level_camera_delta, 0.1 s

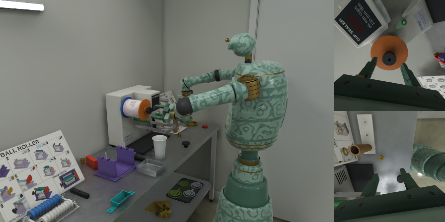R 133 544 1847, -2 100 -1, 95 1 -30, 59. L -77 460 1562, -87 1 49, -36 65 -66, 66. Base. Camera 1520, 0 28 96, 100 1 0

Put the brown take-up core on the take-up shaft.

R477498544500486500500 L533504479498499496500 B500500500
